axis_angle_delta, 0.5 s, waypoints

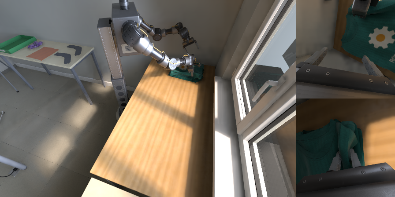R 661 -79 61, 32 -2 -95, -47 -87 -14, 27. L 690 94 235, 50 -29 -81, -71 40 -58, 110. Base. Camera 36 -1121 963, 9 66 -75, 99 -17 -3

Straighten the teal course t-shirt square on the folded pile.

right position: -0.2 -0.4 2.2; rotation: 0.87 0.42 -0.27 0.1; gripper: 2.8
left position: 0.0 0.0 0.0
base: 0.0 0.0 0.0
